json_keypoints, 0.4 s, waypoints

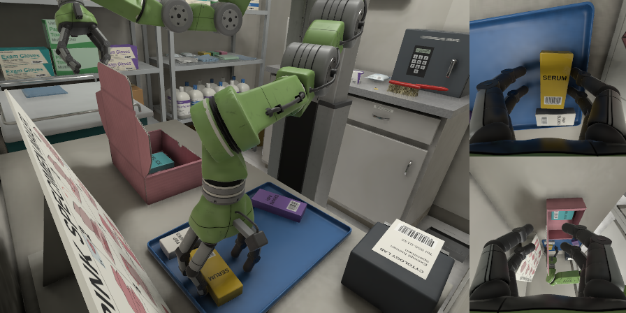R 620 -186 1130, 1 48 -88, -100 2 0, 44, tips 18 -30 146, 18 30 146, -18 30 147, -18 -31 146. L 614 381 900, 0 0 -100, 99 -10 0, 69, tips 18 43 146, 18 -42 147, -18 -42 146, -18 42 146. Base. Camera 823 639 1279, -59 -67 -46, -77 64 5
{"right": {"points": [619.1, -244.4, 1234.7, 652.4, -187.1, 1129.6, 588.2, -185.7, 1129.7], "thumb": [18.5, -29.9, 146.5], "index": [18.4, 30.3, 146.3], "middle": [-18.4, 29.9, 146.6], "ring": [-18.4, -30.7, 146.2]}, "left": {"points": [614.3, 380.8, 1019.8, 658.5, 376.7, 899.8, 570.1, 385.7, 899.8], "thumb": [18.4, 42.6, 146.2], "index": [18.4, -42.3, 146.6], "middle": [-18.4, -42.1, 146.5], "ring": [-18.4, 42.4, 146.5]}, "base": [0.0, 0.0, 0.000]}

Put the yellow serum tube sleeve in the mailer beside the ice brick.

{"right": {"points": [618.7, -244.6, 1234.9, 651.8, -187.3, 1129.8, 587.9, -185.9, 1129.8], "thumb": [18.2, -29.6, 146.1], "index": [18.4, 30.4, 146.3], "middle": [-18.4, 30.2, 146.7], "ring": [-18.4, -30.4, 146.1]}, "left": {"points": [613.8, 380.6, 1019.8, 652.5, 377.1, 899.8, 575.1, 385.0, 899.9], "thumb": [18.4, 36.2, 146.2], "index": [18.4, -36.3, 146.6], "middle": [-18.4, -36.1, 146.5], "ring": [-18.4, 36.2, 146.5]}, "base": [-0.1, -0.1, 0.000]}
